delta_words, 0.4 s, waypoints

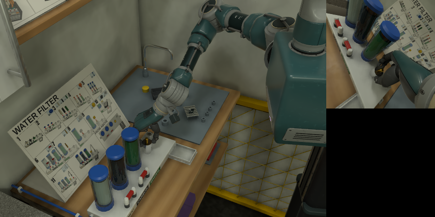R -74 880 879, 0 100 -1, -99 0 -16, 31, tips 14 21 124, 24 67 125, 6 67 125, -10 40 66, -21 40 59. Base. Camera 962, -1 64 77, 100 2 0

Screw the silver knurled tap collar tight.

R right 0 cw 30 tipright 1 close 10t501509498i499496499m500496499r500501498l499500499 B500500500
